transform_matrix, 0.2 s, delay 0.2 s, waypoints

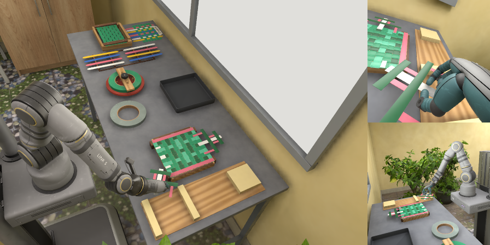R 381 -179 57, 20 35 -91, 86 -51 0, 6, tips 15 25 91, 15 49 92, 5 37 53. Base. Camera 192 -639 945, 34 59 -73, 90 -44 7
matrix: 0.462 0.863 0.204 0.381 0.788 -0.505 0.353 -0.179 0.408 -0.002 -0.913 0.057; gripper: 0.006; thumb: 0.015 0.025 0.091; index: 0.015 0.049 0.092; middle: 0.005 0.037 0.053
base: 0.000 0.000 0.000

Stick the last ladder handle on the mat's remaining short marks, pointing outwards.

matrix: 0.028 1.000 -0.003 0.393 0.931 -0.026 0.363 -0.146 0.363 -0.013 -0.932 0.057; gripper: 0.000; thumb: 0.015 0.028 0.090; index: 0.016 0.046 0.090; middle: 0.005 0.037 0.055
base: 0.000 0.000 -0.001
